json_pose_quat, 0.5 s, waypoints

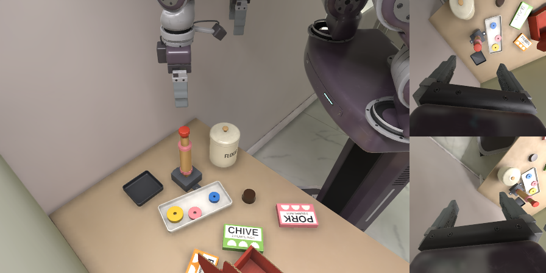R 334 -246 405, 0 0 -100, 0 100 0, 94. L 502 28 371, 0 0 -100, 0 100 0, 94. Base. Camera 488 588 783, -5 -69 -72, -100 6 1
{"right": {"position": [0.334, -0.246, 0.405], "rotation": [0.002, 0.000, -1.000, -0.001], "gripper": 0.094}, "left": {"position": [0.502, 0.028, 0.371], "rotation": [0.002, 0.000, -1.000, -0.001], "gripper": 0.094}, "base": [0.000, 0.000, 0.000]}

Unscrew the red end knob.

{"right": {"position": [0.333, -0.246, 0.406], "rotation": [0.001, 0.000, -1.000, -0.001]}, "left": {"position": [0.495, 0.032, 0.280], "rotation": [-0.001, -0.177, -0.984, -0.003], "gripper": 0.050}}
